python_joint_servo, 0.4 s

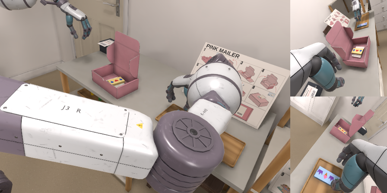R joints 98 57 -73 75 114 -72 -75, 782 -378 107, 4 0 -100, 9 100 1, 60, tips 21 18 153, 30 98 155, 5 98 154. L joints 95 63 -62 102 95 -60 -21, 746 278 224, 4 -6 -100, -59 80 -7, 25, tips 21 -36 153, 30 -81 154, 6 -81 154. Torso joints 417. Base. Camera 135 -665 641, 64 47 -60, 64 -76 9
right.servo_j([1.706, 0.990, -1.269, 1.316, 1.995, -1.254, -1.312])
right.gripper.move(0.060)
right.move_thumb(0.021, 0.018, 0.153)
right.move_index(0.030, 0.098, 0.155)
right.move_middle(0.005, 0.098, 0.154)
left.servo_j([1.663, 1.096, -1.078, 1.778, 1.650, -1.046, -0.361])
left.gripper.move(0.025)
left.move_thumb(0.021, -0.036, 0.153)
left.move_index(0.030, -0.081, 0.154)
left.move_middle(0.006, -0.081, 0.154)
torso.move(0.417)
base.move(0.000, 0.000, 0.000)

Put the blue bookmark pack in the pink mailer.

right.servo_j([1.678, 0.978, -1.269, 1.300, 1.977, -1.236, -1.329])
right.move_thumb(0.021, 0.017, 0.153)
right.move_index(0.030, 0.099, 0.155)
left.move_thumb(0.022, -0.036, 0.153)
left.move_index(0.030, -0.081, 0.155)
